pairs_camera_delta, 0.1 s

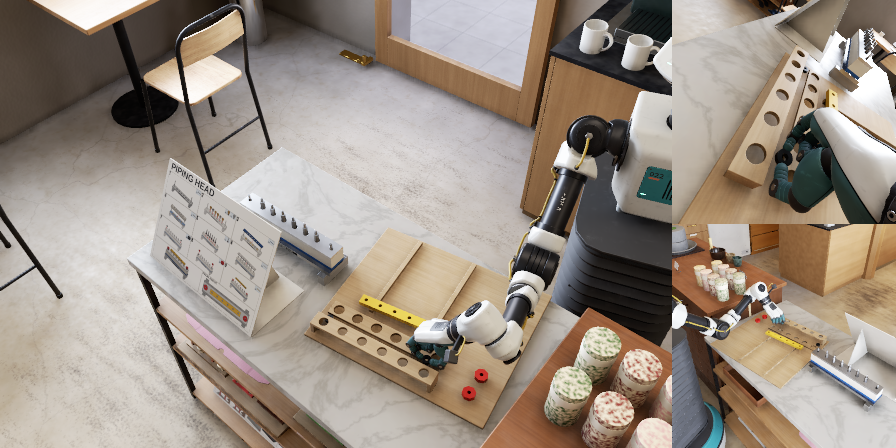R 210 319 1510, -1 76 65, -82 -38 43, 8, tips 18 30 106, 18 61 108, 7 44 65, -10 41 59, -21 40 53. Base. Camera 2160, -6 -69 -73

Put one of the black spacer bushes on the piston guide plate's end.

position x=-1 y=-8 z=-8 grip=-2 thumb thumb_x=+0 thumb_y=+0 thumb_z=-1 index index_x=+1 index_y=-3 index_z=-1 middle middle_x=+0 middle_y=+0 middle_z=+2 ring ring_x=+0 ring_y=+1 ring_z=+1 little little_x=+0 little_y=+0 little_z=+1
